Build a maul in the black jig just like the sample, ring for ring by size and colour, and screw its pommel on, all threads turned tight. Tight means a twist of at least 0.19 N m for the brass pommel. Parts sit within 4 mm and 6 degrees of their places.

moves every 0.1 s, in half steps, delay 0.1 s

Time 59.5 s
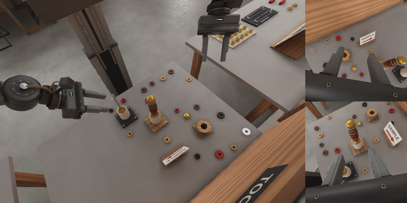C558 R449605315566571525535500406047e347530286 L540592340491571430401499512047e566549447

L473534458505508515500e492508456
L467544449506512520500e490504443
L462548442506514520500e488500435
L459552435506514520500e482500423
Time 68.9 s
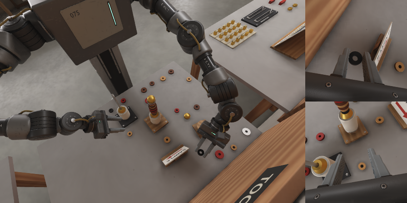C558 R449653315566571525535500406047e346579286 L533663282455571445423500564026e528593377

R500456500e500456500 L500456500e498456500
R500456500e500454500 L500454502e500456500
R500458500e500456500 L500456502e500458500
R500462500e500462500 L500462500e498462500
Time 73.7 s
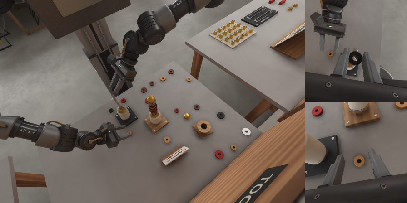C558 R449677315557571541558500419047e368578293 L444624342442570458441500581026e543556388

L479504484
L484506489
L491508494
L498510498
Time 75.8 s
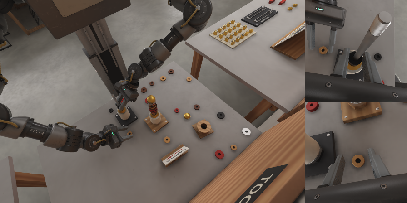C558 R450685316558570541558500419047e371583295 L440658339442570459442500581026e533580390

R500514500500500500460 L500510500
R500504500500500500460 L500502500500500500500
R498500500500500500460
R500500500500500500470
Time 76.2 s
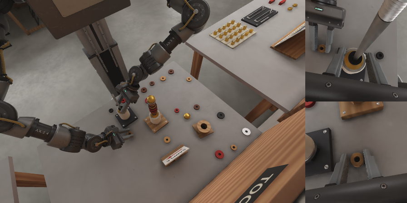C558 R450688316558570542558500419026e373586297 L440661339442571459442500581041e532582391

hold
R500496500 L502498502500500500512
R498484500 L509490506
R498466502500498500500 L520478514
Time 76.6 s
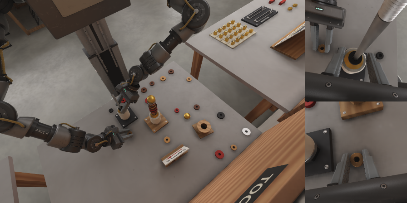C558 R450687316558570542558500419025e372586297 L440660339442571459442500581051e532582391

R495432505500494500500 L540458524500496500500
R490402508500490500500 L565446531500490500500
R483380513500488500500 L596450530500480500500
R476372520500486500500 L619466527500472500500e580462580
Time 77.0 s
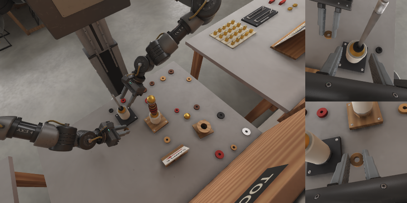C558 R448672317556570544562500422025e368577292 L451651344445571456438500578053e541577396

R471370525500484500500 L633482519500466500500
R466368528502482500500e461404478 L640494512500460500500
R465372536502482500500 L639504508500458500500
R465376542502484500500 L641512506500456500500
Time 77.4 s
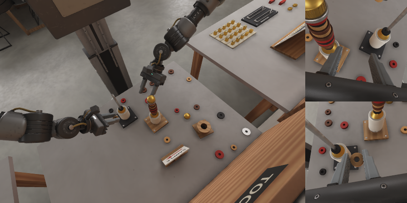C558 R442645322551571549570499429025e358557286 L479648348458571443420500559053e556571415

R471390554502486500500 L644520505500454500500
R480414561502488500500 L642526505500454500500e521498571
R496458552502490502500 L636534503500454500500e512502555
R507494536 L636542501500456500500e506510546
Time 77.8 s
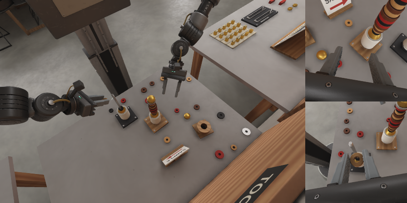C558 R437624333546571554576499435025e351544285 L508653349478571433405500530053e563570433

R511508518500498500500 L632556503500458498500e499520538
L622568503500462498500e492528521
L595576502498466498500
L569578503498474500500
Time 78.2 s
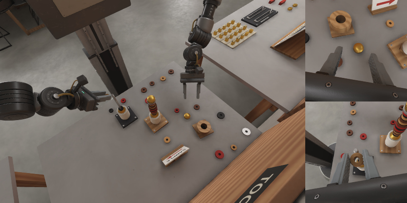C558 R438625337545571555577500437025e354544285 L535665350499571430400500502053e563573440

L538564501500482500500
L515542499500490500500
L502522498
L498506500
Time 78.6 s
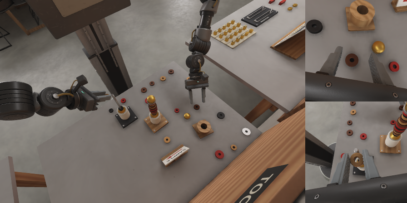C558 R438625337545571555577500437025e354544285 L543677350507571430400500490053e558581439

hold
hold
R507500507
R513502517
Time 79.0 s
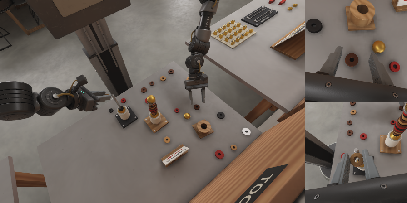C558 R438625337545571555577500437025e354544285 L542677350507571430400500490053e558582439

R518502522
R516504521
R513504517
R506506509
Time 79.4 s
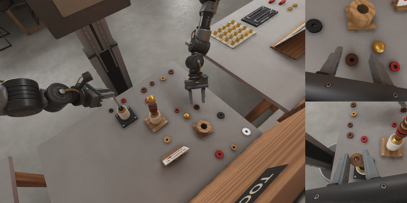C558 R442626341545571555577500437025e358546284 L542677350507571430400500490053e558582439

R504508503
R500510500
R500512500
R500512500
